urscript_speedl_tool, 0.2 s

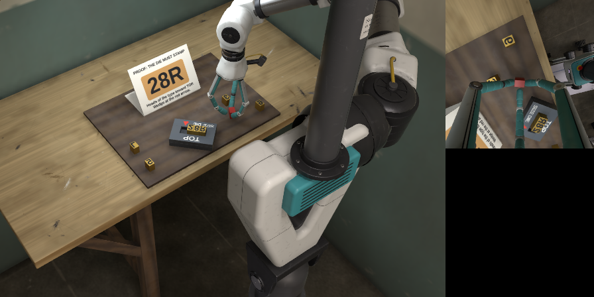R 55 1166 1175, -1 100 0, -27 0 -96, 19, tips 0 -19 199, 14 10 199, -10 6 197. Base. Camera 2010, 2 75 66, 100 -3 0

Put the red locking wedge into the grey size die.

speedl(in_tool([-0.071, 0.066, -0.134, 0.00, 0.00, 0.26]), a=5)
rq_move(249)
set_thumb([0.000, 0.000, 0.000])
set_index([0.000, 0.000, 0.000])
set_middle([0.000, 0.000, 0.000])
set_base([0.000, 0.000, 0.00])
